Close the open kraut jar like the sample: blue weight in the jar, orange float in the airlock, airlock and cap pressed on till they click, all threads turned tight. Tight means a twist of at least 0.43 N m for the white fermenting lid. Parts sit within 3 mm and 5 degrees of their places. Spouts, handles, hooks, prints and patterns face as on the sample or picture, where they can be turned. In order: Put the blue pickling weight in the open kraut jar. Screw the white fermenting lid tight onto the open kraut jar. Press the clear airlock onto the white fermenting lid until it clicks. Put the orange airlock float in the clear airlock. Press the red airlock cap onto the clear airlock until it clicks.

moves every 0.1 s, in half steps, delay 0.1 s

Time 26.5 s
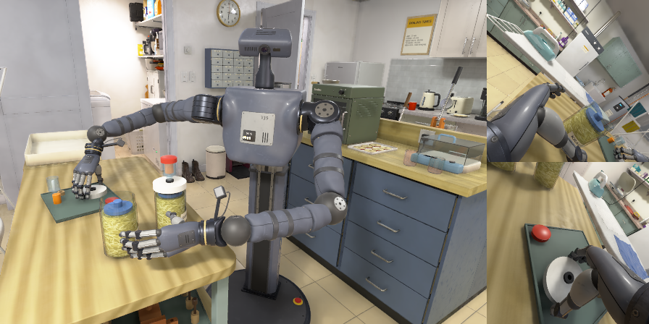C518 R363622520500600500496500400096t515489622i521603624m504607624r488609621l473604602e410559605 L446599418417509556556500583096t515522618i521384619m504384619r487383616l472386595e569600450

R500500500t500499501i500490501m500497501r500494501l500495503
Rt500493498i500492501
Rt500495498i500498501m500496501r500496501
Ri500499500m500494500r500495500l500496502
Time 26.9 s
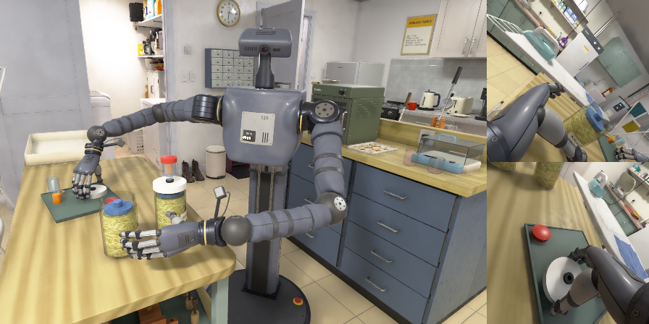C518 R363622520500600500496500400096t515486622i521597625m504605625r488604622l473599605e410559605 L446599418417509556556500583096t515522618i521384619m504384619r487383616l472386595e569600450

Ri500499500r500495500l500496502
Ri500499500m500495500l500496502
Rm500494500r500495500l500496502
Rm500494500r500495500l500496502
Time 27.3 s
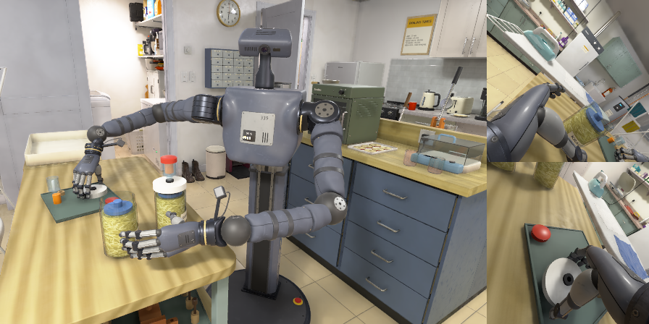C518 R363622520500600500496500400096t515484621i521597625m504599625r488599622l473595607e410559605 L446599418417509556556500583096t515522618i521384619m504384619r487383616l472386595e569600450

Rm500495500r500495500l500496502
Rm500494500r500495500l500496501
Rr500495500l500495501
Rt500508502i500495501m500498500r500497500l500502500
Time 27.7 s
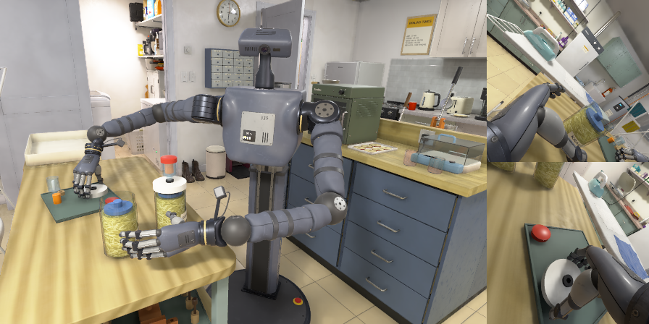C518 R363622520500600500496500400096t515483621i521598625m504593625r488593622l473590609e410559605 L446599418417509556556500583096t515522618i521384619m504384619r487383616l472386595e569600450

Rt500526505i500486502m500495500
Rt501541504i500478501m500490499
R500492500t501543502i499478500m500484499r500494500
R502478499500496500500t501543502i499473498m500478498r500493500l500499501e503506501
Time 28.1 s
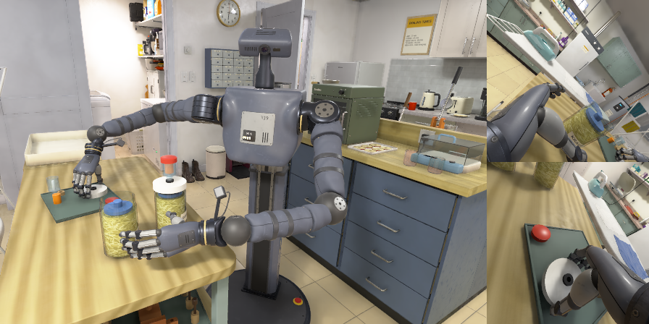C518 R363622520500600500496500400090t515489623i521594626m504595625r488591622l472591608e410558605 L446599418417509556556500583096t515522618i521384619m504384619r487383616l472386595e569600450

R506456490500486500500t501547503i499472498m501477498r500493500l500495501
R516432474500472500500i499474498m501479497r500493500
R535418452500458500500t500550503i499476499m501481498
R550420429500450500500
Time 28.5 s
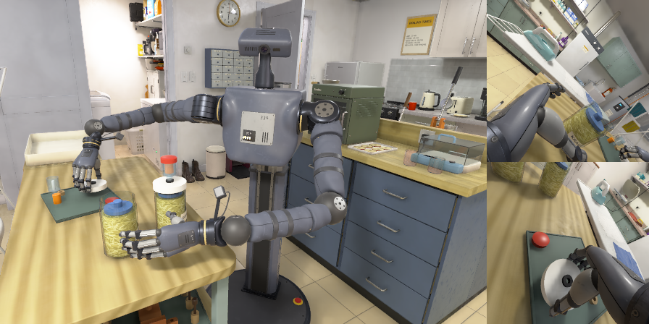C518 R365611517500600500510500401090t516487623i521591626m504592625r487587622l473584611e407557602 L446598418417509556556500583096t515522618i521384619m504384619r487383616l472386595e569600450

R561428410500446500500
R566438401500446500500
R569446400500446500500t499550503r501495500l499503498
R569448400500446500500
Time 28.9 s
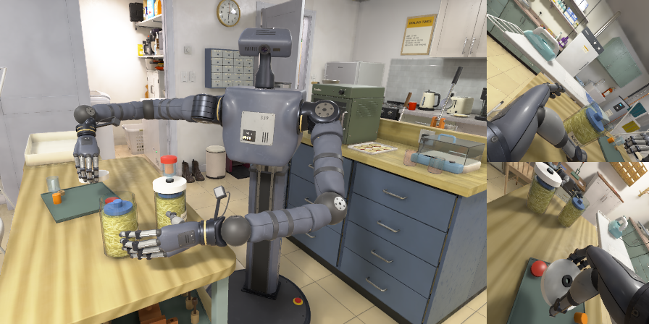C518 R377598501500600500543500410090t516487623i521591626m503592625r487587622l473583611e398553591 L446599418417509556556500583096t515522618i521384619m504384619r487383616l472386595e569600450

R571450399499446498500t498549503l499503498
R571450399499446498500
R569450400500446500500
R569450400500446500500e482448371
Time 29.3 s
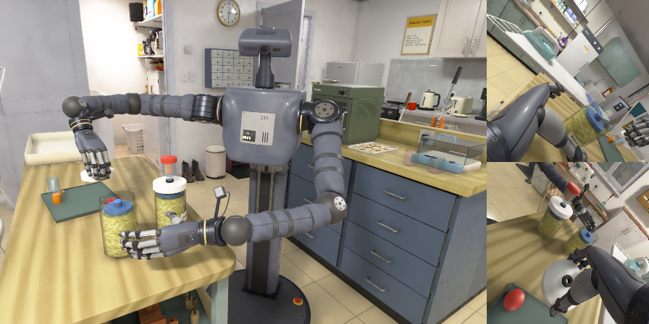C518 R392587479500600500575500434090t515487623i521591626m503592625r487587622l473583611e388544569 L446599418417509556556500583096t515522618i521384619m504384619r487383616l472386595e569600450

R571450399500448500500e494444360
R571450399500448500500e509448358
R572458396500446500500e524458353
R574472395500446500500e538470346
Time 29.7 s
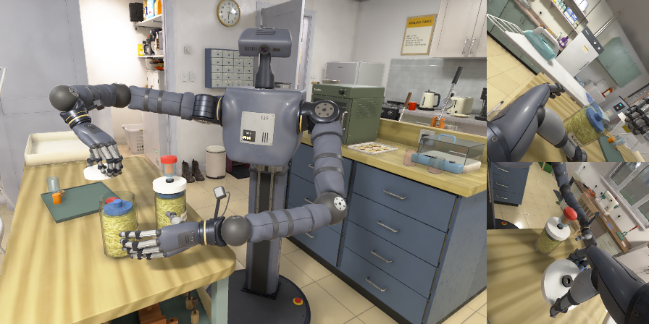C518 R408575455500600500596500473090t515487623i521591626m503592625r487587622l473583611e389530532 L446599418417509556556500583096t515522618i521384619m504384619r487383616l472386595e569600450

R568496402500450500500e548484361
R556528419500454500500t498548503l499504498
R537544449498462501500
R517544476498474501500
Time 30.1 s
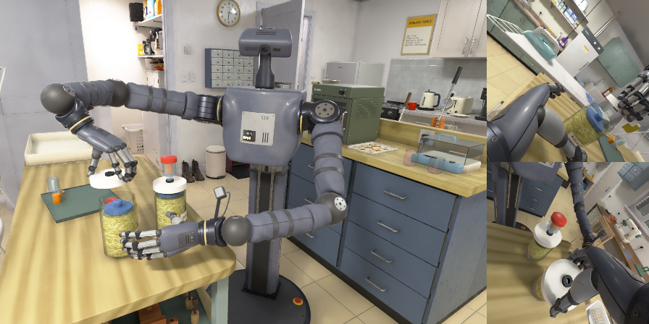C518 R422577436500600501600500509090t515487623i521591626m503592625r487587622l473583611e398530506 L446599418417509556556500583096t515522618i521384619m504384619r487383616l472386595e569600450

R504530494500488500500
R498514501500496500500
R501502502
hold
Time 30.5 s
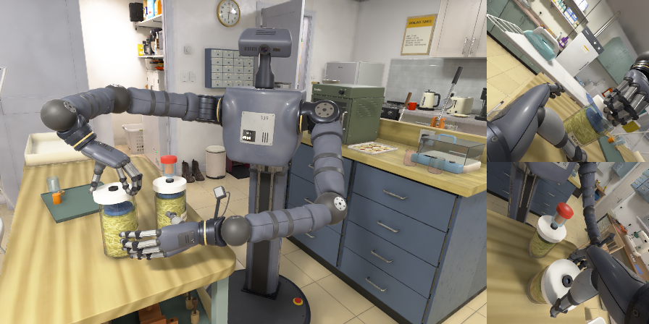C518 R423582435500600501598500518090t514487623i521591626m503592625r487587622l473583611e400532504 L446599418417509556556500583096t515522618i521384619m504384619r487383616l472386595e569600450

hold
hold
R504498505497500504500
R510498506494496505500
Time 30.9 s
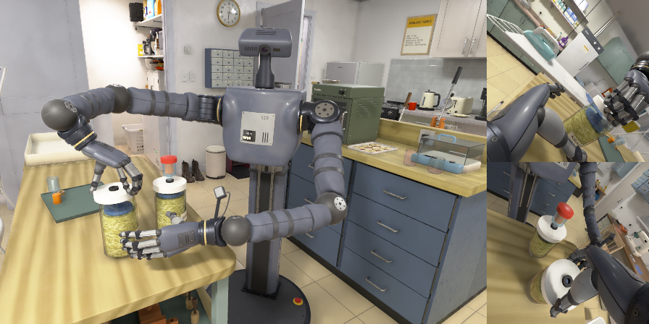C518 R423582435500600500598500518090t514487623i521591626m503592625r487587622l473583611e400532504 L446599418417509556556500583096t515522618i521384619m504384619r487383616l472386595e569600450

R509498505495480504500
R502500504499464503500t499547503l499503498e517492476
R499502503501454502500
R498502501500456500500
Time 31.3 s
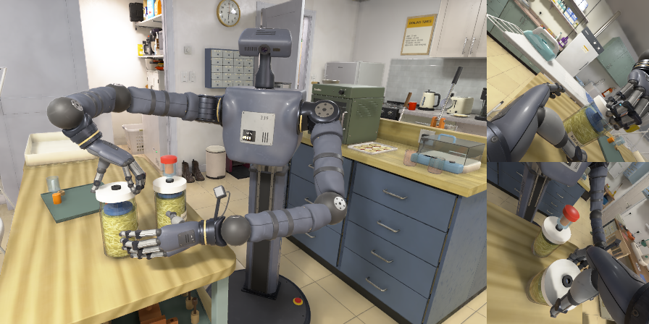C518 R424582436497600497595503531090t514487623i521591626m503592625r487587622l473583611e400531503 L446598418417509556556500583096t515522618i521384619m504384619r487383616l472386595e569600450

R498510501502472499500
R499518503
R499522503
R500520500500504500500
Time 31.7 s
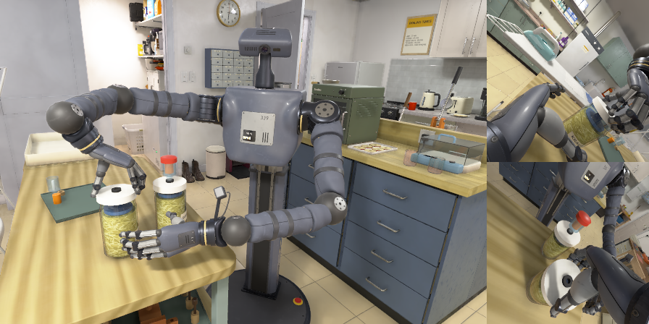C518 R424585436498600497586503550090t514487623i521591626m503592625r487587622l473583611e403533498 L446599418417509556556500583096t515522618i521384619m504384619r487383616l472386595e569600450

R502510499500522500500
R503508496500542500500t500546504l499503498
R501508497500554500500e475496539
R500508496500556500500e475492541
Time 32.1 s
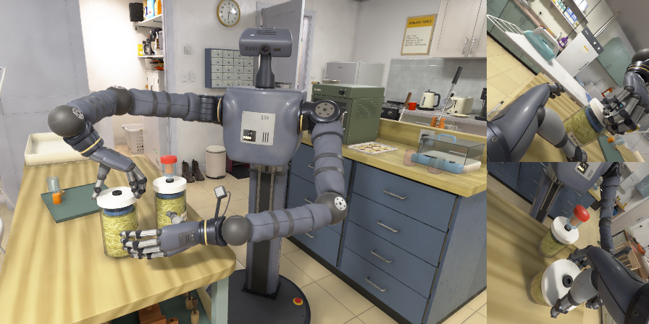C518 R424586436498600498593503537090t514487622i521591626m504592625r487587622l473583611e401534501 L446598418417509556556500583096t515522618i521384619m504384619r487383616l472386595e569600450

R501508497500556500500
R501508497500556500500
R500508496500556500500
R500508496502556499500
